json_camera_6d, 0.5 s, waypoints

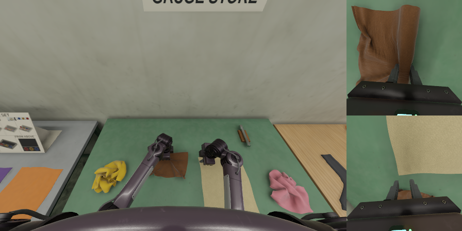R 174 263 714, -17 54 83, -2 84 -55, 30. L -44 270 769, 0 65 76, -5 -76 65, 27. Base. Head 0 49. Camera 1653, 0 -66 -75
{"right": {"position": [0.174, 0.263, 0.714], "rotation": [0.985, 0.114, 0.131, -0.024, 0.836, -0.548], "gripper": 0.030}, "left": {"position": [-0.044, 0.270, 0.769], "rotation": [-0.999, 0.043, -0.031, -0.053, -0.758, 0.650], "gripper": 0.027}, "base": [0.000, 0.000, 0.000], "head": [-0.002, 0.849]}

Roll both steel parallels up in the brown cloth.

{"right": {"position": [0.174, 0.263, 0.714], "rotation": [0.985, 0.117, 0.127, -0.029, 0.837, -0.547], "gripper": 0.030}, "left": {"position": [-0.044, 0.268, 0.765], "rotation": [-0.998, 0.040, -0.037, -0.055, -0.752, 0.657], "gripper": 0.018}, "base": [0.000, 0.000, 0.000], "head": [-0.004, 0.847]}
